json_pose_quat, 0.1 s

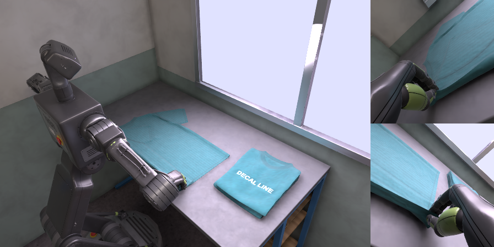R 277 -306 35, 31 0 -95, 95 0 31, 0, tips 15 45 121, 16 60 125, 4 57 125, -12 52 122, -28 53 109. L 276 315 31, 30 1 -95, -95 0 -30, 0, tips 14 -51 120, 20 -57 126, 4 -55 125, -12 -50 122, -27 -51 109. Base. Camera -240 -1030 1061, 51 62 -60, 73 -68 -7
{"right": {"position": [0.277, -0.306, 0.035], "rotation": [0.109, 0.700, 0.697, 0.112], "gripper": 0.000, "thumb": [0.015, 0.045, 0.121], "index": [0.016, 0.060, 0.125], "middle": [0.004, 0.057, 0.125], "ring": [-0.012, 0.052, 0.122], "little": [-0.028, 0.053, 0.109]}, "left": {"position": [0.276, 0.315, 0.031], "rotation": [0.110, -0.700, 0.698, -0.103], "gripper": 0.000, "thumb": [0.014, -0.051, 0.120], "index": [0.020, -0.057, 0.126], "middle": [0.004, -0.055, 0.125], "ring": [-0.012, -0.050, 0.122], "little": [-0.027, -0.051, 0.109]}, "base": [0.000, 0.000, 0.000]}

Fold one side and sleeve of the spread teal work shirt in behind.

{"right": {"position": [0.271, -0.306, 0.031], "rotation": [0.109, 0.699, 0.698, 0.109], "thumb": [0.020, 0.075, 0.104], "index": [0.020, 0.037, 0.115], "middle": [0.005, 0.046, 0.121], "little": [-0.027, 0.053, 0.109]}, "left": {"position": [0.271, 0.316, 0.027], "rotation": [0.109, -0.701, 0.698, -0.099], "thumb": [0.020, -0.076, 0.104], "index": [0.020, -0.035, 0.116], "middle": [0.005, -0.044, 0.120]}}
